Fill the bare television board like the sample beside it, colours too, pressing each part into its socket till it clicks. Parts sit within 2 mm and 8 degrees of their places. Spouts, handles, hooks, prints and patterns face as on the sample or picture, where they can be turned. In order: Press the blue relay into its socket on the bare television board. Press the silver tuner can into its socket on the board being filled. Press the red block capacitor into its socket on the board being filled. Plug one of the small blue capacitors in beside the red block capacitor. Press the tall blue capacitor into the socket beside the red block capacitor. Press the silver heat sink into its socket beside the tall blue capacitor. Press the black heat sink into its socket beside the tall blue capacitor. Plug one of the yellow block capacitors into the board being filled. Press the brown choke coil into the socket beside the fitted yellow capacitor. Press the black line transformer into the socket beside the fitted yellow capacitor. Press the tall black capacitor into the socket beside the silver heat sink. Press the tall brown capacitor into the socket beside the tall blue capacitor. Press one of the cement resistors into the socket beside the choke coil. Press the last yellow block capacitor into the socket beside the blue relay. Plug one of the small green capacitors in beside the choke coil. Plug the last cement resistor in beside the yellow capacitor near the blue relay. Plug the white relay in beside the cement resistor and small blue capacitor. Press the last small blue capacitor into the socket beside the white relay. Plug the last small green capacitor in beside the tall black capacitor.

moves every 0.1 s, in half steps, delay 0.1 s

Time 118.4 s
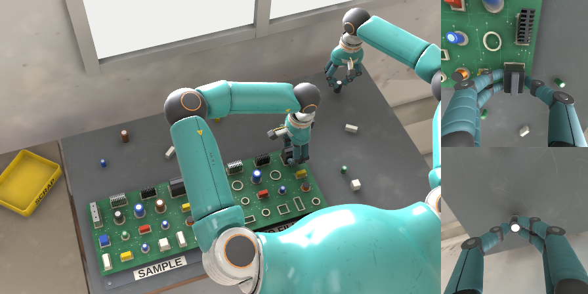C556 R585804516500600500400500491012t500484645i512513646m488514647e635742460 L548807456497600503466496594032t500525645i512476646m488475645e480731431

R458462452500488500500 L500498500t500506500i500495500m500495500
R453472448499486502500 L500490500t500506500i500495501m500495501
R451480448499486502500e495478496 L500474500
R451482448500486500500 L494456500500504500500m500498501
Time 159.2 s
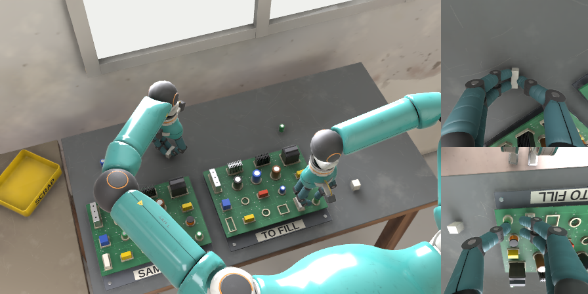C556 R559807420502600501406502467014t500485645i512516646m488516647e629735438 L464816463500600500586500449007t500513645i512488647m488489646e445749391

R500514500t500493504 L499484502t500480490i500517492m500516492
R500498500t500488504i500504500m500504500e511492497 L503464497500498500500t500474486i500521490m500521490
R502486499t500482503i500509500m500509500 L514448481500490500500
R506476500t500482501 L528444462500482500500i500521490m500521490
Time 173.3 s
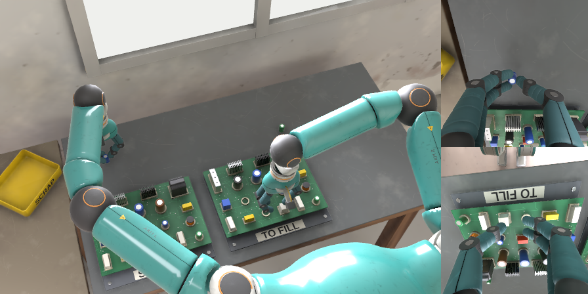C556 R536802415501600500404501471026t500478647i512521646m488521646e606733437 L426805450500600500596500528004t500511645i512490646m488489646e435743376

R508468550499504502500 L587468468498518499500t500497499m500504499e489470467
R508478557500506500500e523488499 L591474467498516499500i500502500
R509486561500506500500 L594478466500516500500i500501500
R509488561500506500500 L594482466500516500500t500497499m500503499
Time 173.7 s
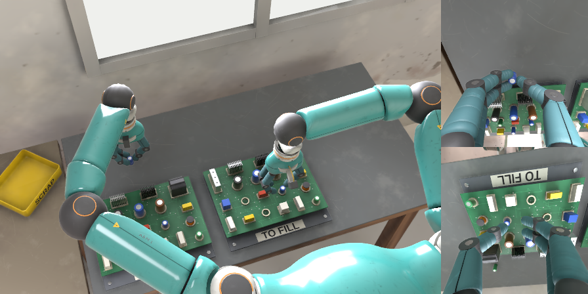C556 R537797427500600500403500475022t500480646i512519646m488520646e611731437 L446798444499600501599501516005t500511645i512490646m488489647e432738369

R509492561500504500500 L593484467498516499500t500498499i500501500
R508496563500504500500 L593488467498518499500t500499500i500500499m500502499
R508500563500506500500 L594492466498518499500i500499500e507486506
R508500563 L596492466500516500500t500499500
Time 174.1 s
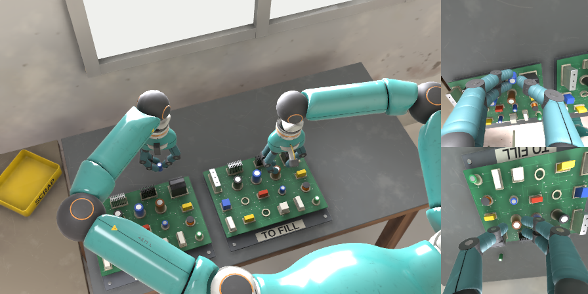C556 R539795440500600499402500478022t500480646i512519646m488519646e614733438 L466795436498600500600502503006t500512646i512489646m488488647e433736369

R508500563502504499500 L596492466500516500500
R508504563502506499500 L594494466498516499500
R507506561500506500500e496504501 L593496467498516501500t500499499
R509506561500506500500 L593500467499516502500
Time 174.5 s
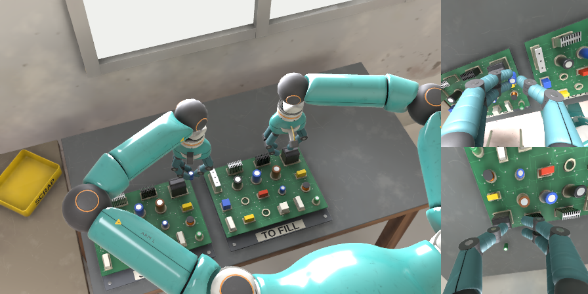C556 R541796454500600499402500482022t500480646i512519646m488519646e614734438 L487794429497600500600503491006t500512646i512489646m488488647e436734375

R508504563 L594500466500518500500e530490540
R509508561502504501500 L594502466500518500500t500498499i500501500m500503499e535488544
R509512561502506501500 L594506466500516500500t500496498i500503499m500504498e541492550
R509514561500506500500 L593510467500516500500t500495498m500505498e550494555
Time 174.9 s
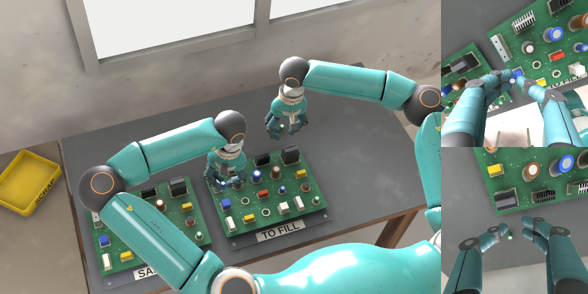C556 R542798467500600500401500486022t500480646i512519646m488519646e611737439 L507794422496600501597504478005t500511645i512490646m488489646e444732385

R507518561500504500500 L593518469500516500500i500503499e552496555
R507524559500504500500 L591526469500516500500t500494498i500503499m500505498
R508530550502506501500 L575534472498516499500
R507538540502506501500 L551540482500516500500t500495498
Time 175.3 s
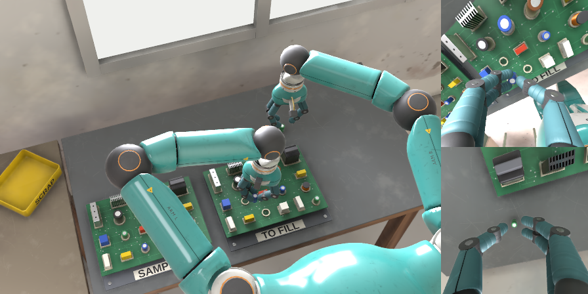C556 R544802479500600499401500489022t500480646i512519646m488519646e607742439 L526799415496600501594504466004t500511645i512490646m488489646e456732397

R505538526 L528538490500516500500
R500528513500504500500 L510528495500514500500
R499516504 L501516498500510500500
R498506499 L500508500t500496499
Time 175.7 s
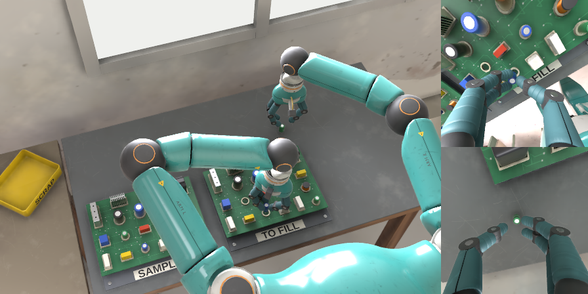C556 R544809483500600499400500492022t500480646i512519646m488519646e605746439 L530806414495600502590505457004t500511645i512490646m488489646e459736400

L500504500
R501502498 Lm500504499
Lt500497498i500502499
R500500500 Lt500497499i500501500m500503499
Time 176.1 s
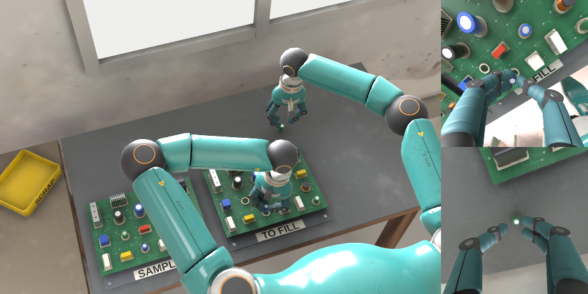C556 R544809483500600500400500492022t500480646i512519646m488519646e605746439 L530806414496600502590505457005t500511645i512490646m488489646e459736400

Lt500498499
hold
hold
L500498500
hold
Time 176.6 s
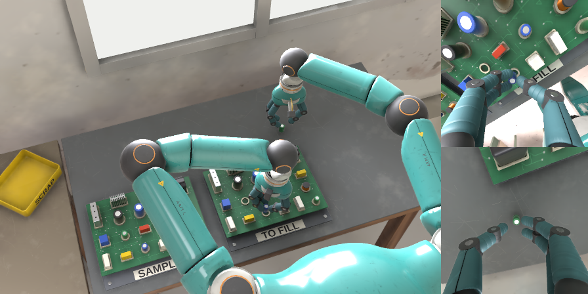C556 R544809483500600500400500492022t500480646i512519646m488519646e605746439 L530806414496600502590505457005t500511645i512490646m488489646e459736400

Lm500502499
Lt500498499
hold
R500502500 Lm500503499
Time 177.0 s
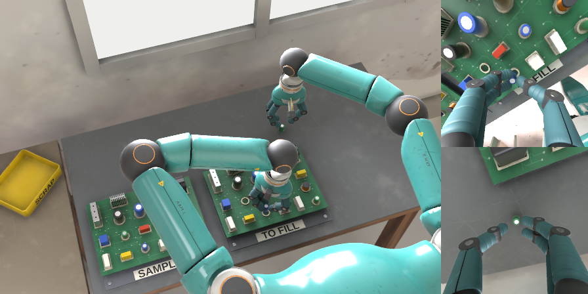C556 R544809483500600500400500492022t500480646i512519646m488519646e605746439 L530806414496600502590505457005t500511645i512490646m488489646e459736400

R500506500 L502504499499500498500t500497499
R499510502 L502506499499500496500i500502499m500504499
R498516501 L501510498500500494500
R498520501t500504500i500496500m500496500 L501512498
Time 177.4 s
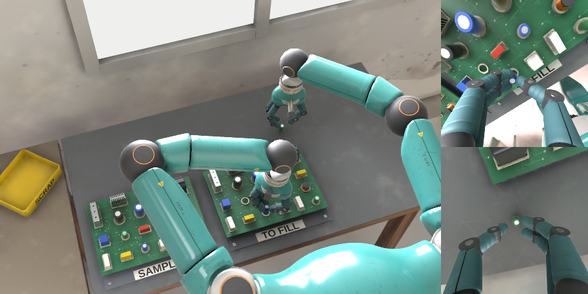C556 R544810483500600500400500492022t500480646i512519646m488519646e604747439 L530807414498600502590503457005t500511645i512490646m488489646e458737400

R500522500t500505500m500495500 L501512498
R500518500t500505500i500495500m500495500 L500510500m500502499
R500512500t500505500i500495500m500495500 L500508500t500499500i500501500m500501500
R500508500t500501500i500498500m500498500 L500506500t500501500i500499500m500499500
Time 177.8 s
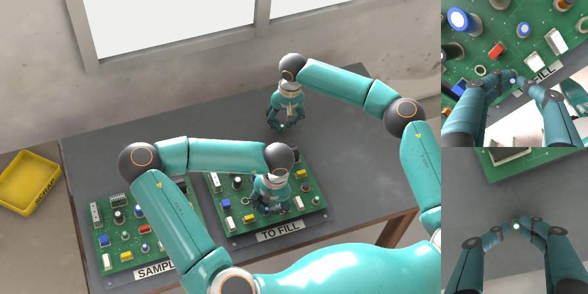C556 R544814483500600500400500492012t500485646i512515646m488515647e604749440 L530809413499600502590502457005t500512645i512490646m488489647e458739400

Rt500504498i500497499m500497499 L500504500t500502500i500498500m500498500
Rt500501500i500498500m500498500 Lt500504500i500496500m500496500
Rt500505498i500497499m500496499 L498502501t500505500i500495500m500495500
Rt500510496i500493497m500493497 L498498501i500494500m500495500
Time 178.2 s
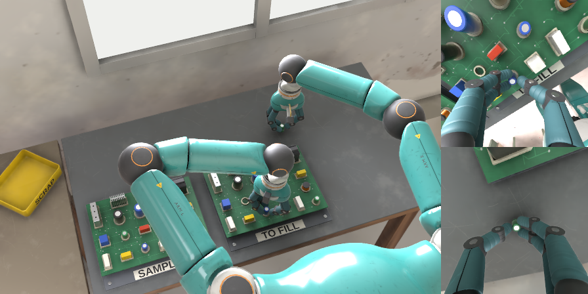C556 R544815483500600500400500492008t500487645i512512646m488512646e604750440 L530810413499600502590502457011t500515645i512487646m488486647e458739400

Rt500513494i500490496m500491496 L498490501t500503500m500497500
Rt500511496i500492497 L500482500m500499500
Rt500509496 L500478500i500499501e497484495
L499478502e497484495
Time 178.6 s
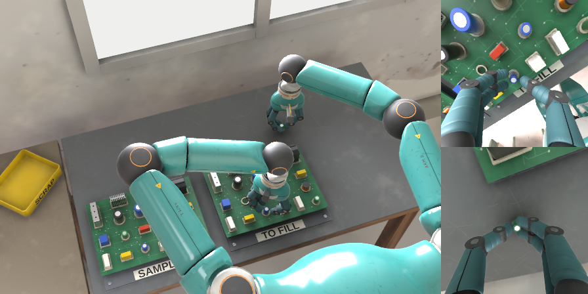C556 R544815483500600500400500492003t500490644i512510646m488511646e604749440 L530807413499600502590502457019t500518645i512482646m488482647e457737399

Rt500508496 L492486506499500498500e491488489
Rt500508497i500494498m500493498e500498500 L483498507e484496485
Rt500507497 L479502508498500499500e483506489
L483504509498500499500e488506492
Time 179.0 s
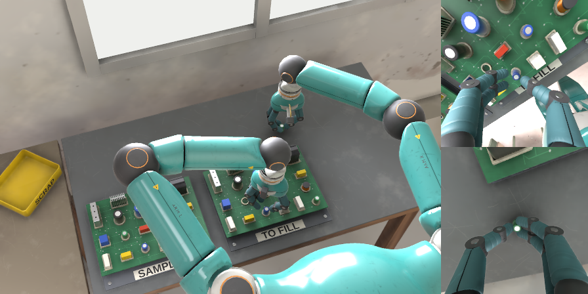C556 R544815483500600500400500492003t500490644i512510646m488511646e604749440 L528805415500600501590500457019t500518645i512482647m488482647e455736397

Ri500495498 L491518503
Rt500506498m500494498 L498522501
Rt500505498i500496499m500495498 L500524500
Ri500497499 L498528499
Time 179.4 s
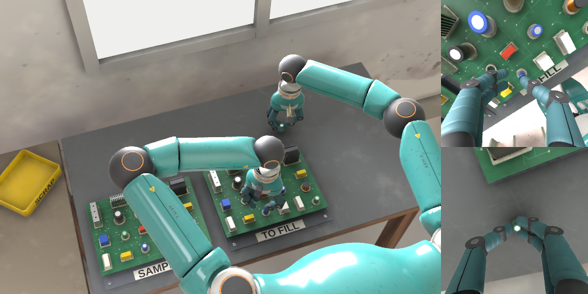C556 R544815483500600500400500492004t500490645i512510646m488511646e604749439 L526807415501600500590499457018t500517644i512482647m488482647e454738397

Rt500504498m500496498 L496528501t500503502
Ri500497499
Ri500498499 Lt500505504
Ri500497499 Lt500506505
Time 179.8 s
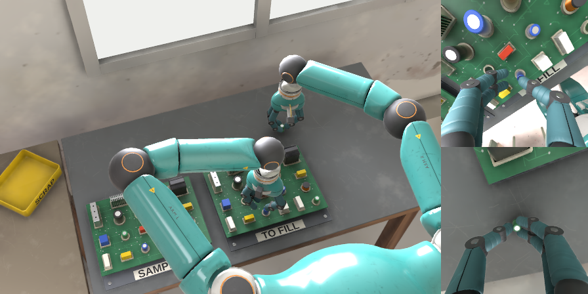C556 R544815483500600500400500492004t500490644i512511646m488511646e604749439 L527807415502600500590498456016t500515643i512482647m488482647e453738397

Rt500505498m500495498
Rt500506498i500496498 Lt500507505
R498502506 Lt500508505
Lt500509505
Rt500505498
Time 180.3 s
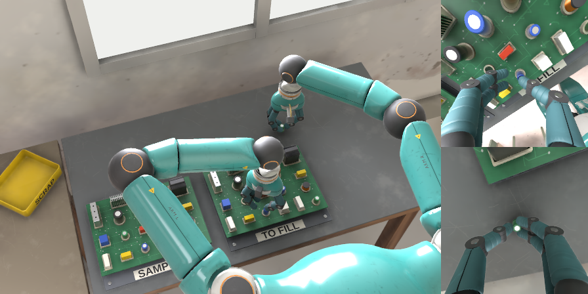C556 R544815483500600500400500492004t500490645i512511646m488511646e604749439 L527807415502600500590498456016t500515644i512482647m488482647e453738396

Lt500510505
Lt500510505
Lt500511505
L496522501
L496506501t500512505
R499500504 L496490501t500520504i500493500m500492500
